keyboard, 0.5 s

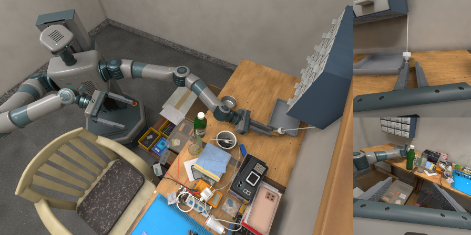R -294 700 450, 90 42 -14, -15 0 -99, 128. L 411 859 408, 91 26 -32, -33 0 -94, 19. Camera 884, -6 86 51, 100 7 0

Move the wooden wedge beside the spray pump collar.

L> d1 s3 x19
